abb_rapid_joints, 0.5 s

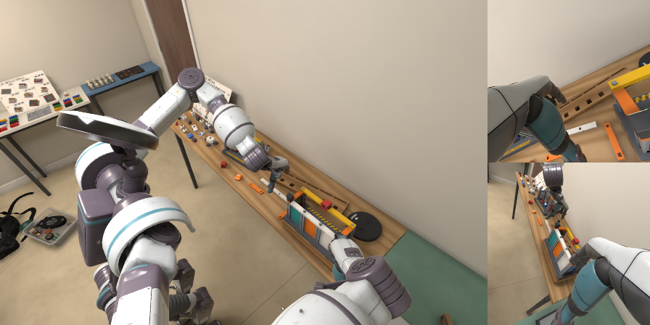R joints 72 122 -49 116 141 -57 -56, 430 -568 343, 0 0 -100, 71 70 0, 119, tips 21 -14 152, 30 130 154, 6 130 154. L joints 135 14 -111 114 64 -83 116, 642 -111 197, 1 3 -100, -98 -21 -2, 78, tips 22 9 153, 22 -125 154, 8 -54 93. Torso joints 441. Camera 104 -689 1065, 39 62 -68, 78 -61 -11
T_ROB_R: MoveAbsJ [71.5,122.3,-49.1,115.5,140.8,-56.6,-56.3], vmax, fine, tool0;
T_ROB_R: g_MoveTo 119.0;
T_ROB_R: Set_thumb [21.4,-13.7,151.9];
T_ROB_R: Set_index [29.9,129.7,153.6];
T_ROB_R: Set_middle [5.8,130.3,154.5];
T_ROB_L: MoveAbsJ [135.4,13.7,-111.4,114.3,64.5,-83.5,115.8], vmax, fine, tool0;
T_ROB_L: g_MoveTo 78.1;
T_ROB_L: Set_thumb [21.5,9.0,153.0];
T_ROB_L: Set_index [22.0,-124.9,154.2];
T_ROB_L: Set_middle [8.2,-54.2,93.2];
Set_torso [440.7];

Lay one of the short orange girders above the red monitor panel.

T_ROB_R: MoveAbsJ [71.5,122.3,-49.2,115.6,140.9,-56.4,-56.5], vmax, fine, tool0;
T_ROB_R: Set_thumb [21.2,-13.5,151.9];
T_ROB_R: Set_index [30.0,129.5,153.6];
T_ROB_R: Set_middle [5.7,130.2,154.5];
T_ROB_L: MoveAbsJ [128.5,7.8,-115.3,110.3,55.8,-78.0,115.6], vmax, fine, tool0;
T_ROB_L: Set_thumb [21.5,9.8,152.8];
T_ROB_L: Set_index [22.0,-124.8,154.3];
T_ROB_L: Set_middle [8.2,-54.2,93.1];
Set_torso [441.7];
